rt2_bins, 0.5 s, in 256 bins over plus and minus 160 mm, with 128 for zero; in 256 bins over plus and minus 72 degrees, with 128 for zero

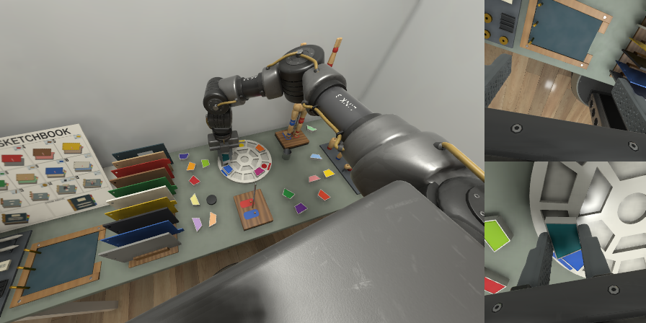R 571 -164 53, -1 -1 -100, -26 -97 1, 29. L 456 441 309, 0 0 -100, 0 -100 0, 110. Base. Head -25 53. Camera 118 -30 642, 54 -25 -80, -42 -91 0

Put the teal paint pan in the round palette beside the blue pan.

0 130 132 125 128 128 128 199 128 128 128 128 128 128 0 128 128 128 128 128
